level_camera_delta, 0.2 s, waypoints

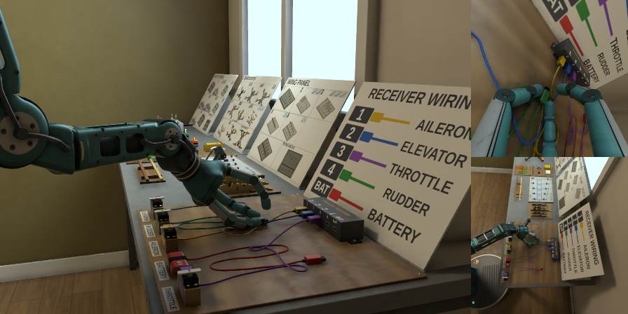R 38 280 835, 83 56 -2, 26 -42 -87, 26, tips 0 -21 152, 19 11 152, -19 11 152. Camera 301, 0 20 98, 100 1 0

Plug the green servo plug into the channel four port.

R497502500500484501501t500500500i500500500m499501500
